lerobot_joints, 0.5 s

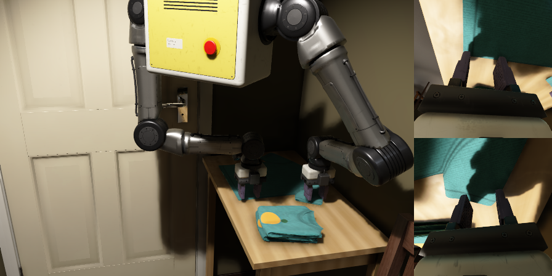R joints -8 41 -37 109 26 -77 -1, 265 -272 809, 0 0 -100, 67 -74 0, 42. L joints -9 0 -61 95 -8 -91 106, 149 -81 809, 0 0 -100, 70 -71 0, 42. Torso joints 682. Base. Camera -854 -531 1438, 79 49 -37, 53 -85 2
{"right_j1.pos": -7.9, "right_j2.pos": 41.1, "right_j3.pos": -37.2, "right_j4.pos": 109.1, "right_j5.pos": 26.4, "right_j6.pos": -76.8, "right_j7.pos": -0.6, "right_grip.pos": 45, "left_j1.pos": -9.2, "left_j2.pos": -0.2, "left_j3.pos": -61.4, "left_j4.pos": 95.0, "left_j5.pos": -8.0, "left_j6.pos": -90.9, "left_j7.pos": 105.6, "left_grip.pos": 45, "t1.pos": 682.4, "forward.pos": 0.0, "left.pos": 0.0, "turn_left.pos": 0.0}

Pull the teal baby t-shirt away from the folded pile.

{"right_j1.pos": -7.6, "right_j2.pos": 41.4, "right_j3.pos": -38.1, "right_j4.pos": 108.4, "right_j5.pos": 26.5, "right_j6.pos": -75.9, "right_j7.pos": -2.7, "right_grip.pos": 45, "left_j1.pos": -9.2, "left_j2.pos": -0.2, "left_j3.pos": -61.3, "left_j4.pos": 94.3, "left_j5.pos": -8.0, "left_j6.pos": -90.2, "left_j7.pos": 105.6, "left_grip.pos": 45, "t1.pos": 682.4, "forward.pos": 0.0, "left.pos": 0.0, "turn_left.pos": 0.0}
